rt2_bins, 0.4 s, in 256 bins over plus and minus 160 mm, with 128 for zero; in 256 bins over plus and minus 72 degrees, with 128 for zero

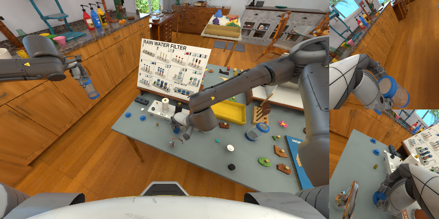R 442 -70 46, 0 0 -100, 78 63 0, 15, tips 16 34 134, 26 65 136, 7 65 135, -11 44 68. L 638 440 224, 0 0 -100, -94 -34 1, 51, tips 13 -16 134, 26 -84 136, 7 -82 135, -11 -47 60. Base. Head 0 50. Camera 133 2 592, 64 0 -77, 0 -100 0

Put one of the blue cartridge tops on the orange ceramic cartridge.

0 151 101 194 128 128 112 254 128 129 127 128 127 128 128 127 128 128 129 125 128 128 128 128 128 128 167 128 127 128 128 128 128 128 128 128 128 128 128 128 128 128 128 128
